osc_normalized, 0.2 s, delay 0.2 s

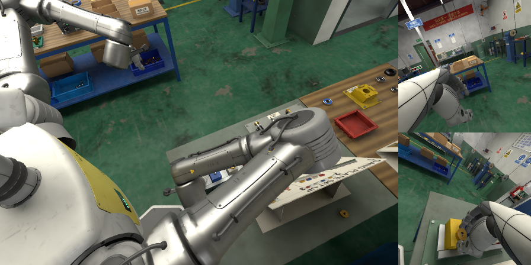R 355 -58 109, 1 0 -100, 79 61 0, 25, tips 15 29 134, 26 71 136, 7 71 135, -11 43 71. L 500 418 361, 35 15 -93, -25 -94 -25, 33, tips 15 -26 134, 26 -75 135, 7 -75 135, -11 -43 71. Base. Camera 216 -300 880, 33 44 -84, 71 -70 -9

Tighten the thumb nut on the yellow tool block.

[0.001, -0.001, -0.001, 0.000, 0.000, 0.000, 0.83, -0.001, 0.036, -0.010, 0.000, -0.036, -0.003, 0.000, 0.007, -0.002, 0.000, 0.000, 0.000, 0.002, -0.001, 0.000, 0.000, 0.000, 0.000, 0.37, 0.000, 0.000, 0.000, 0.000, 0.000, 0.000, 0.000, 0.000, 0.000, 0.000, 0.000, 0.000, 0.000, 0.000, 0.000]
